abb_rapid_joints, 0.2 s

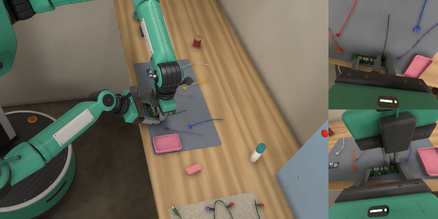R joints 74 -2 -91 83 -149 44 53, 613 292 16, 52 66 -54, 78 -62 0, 85. L joints 106 42 -120 88 -76 72 92, 651 294 18, -1 -1 -100, 79 -61 0, 14. Torso joints 503. Camera 921 -279 870, -25 56 -79, 84 53 10
T_ROB_R: MoveAbsJ [73.5,-2.4,-90.6,82.6,-149.2,43.9,53.3], vmax, fine, tool0;
T_ROB_R: g_MoveTo 84.9;
T_ROB_L: MoveAbsJ [106.4,42.5,-120.1,87.7,-75.6,72.0,91.6], vmax, fine, tool0;
T_ROB_L: g_MoveTo 14.0;
Set_torso [502.8];

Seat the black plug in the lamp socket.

T_ROB_R: MoveAbsJ [73.4,-2.7,-91.1,81.9,-148.1,43.9,52.8], vmax, fine, tool0;
T_ROB_R: g_MoveTo 84.8;
T_ROB_L: MoveAbsJ [106.2,42.4,-120.2,87.5,-75.6,72.0,91.5], vmax, fine, tool0;
